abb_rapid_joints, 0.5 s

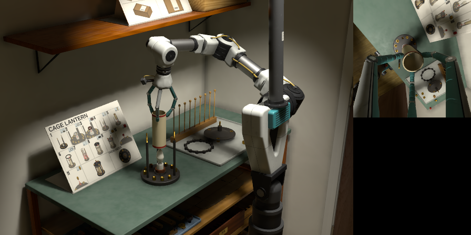R joints 118 12 -88 87 -78 98 -42, 493 84 298, 17 -6 -98, 46 -88 13, 56, tips 0 -33 199, 31 18 199, -29 17 200. Torso joints 299. Base. Camera -777 1592 1108, 57 -73 -38, -79 -61 0
MoveAbsJ [117.8,11.6,-88.3,87.0,-78.1,98.4,-42.3], vmax, fine, tool0;
g_MoveTo 55.6;
Set_thumb [0.0,-33.2,199.2];
Set_index [31.1,18.1,199.0];
Set_middle [-28.9,16.8,199.6];
Set_torso [299.3];
Set_base [0.0,0.0,0.0];

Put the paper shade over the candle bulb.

MoveAbsJ [112.4,11.9,-93.0,91.5,-82.4,92.4,-39.2], vmax, fine, tool0;
g_MoveTo 41.1;
Set_thumb [0.0,-27.9,198.1];
Set_index [24.3,13.4,197.5];
Set_middle [-22.6,13.3,198.2];
Set_base [0.0,0.1,0.0];
